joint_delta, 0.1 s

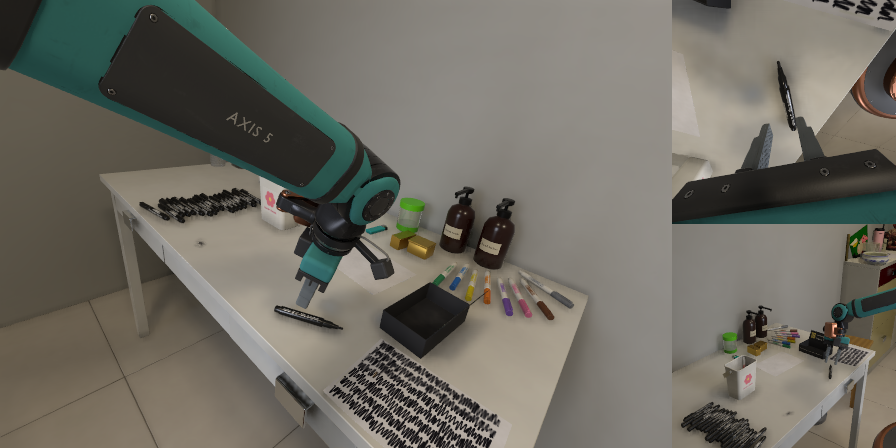R joints 43 -8 125 22 63 -127, 462 -274 64, 24 23 -94, -94 29 -17, 34. Camera 22 -279 387, 91 -6 -40, -1 -99 11

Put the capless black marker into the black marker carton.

R499501511505487497500
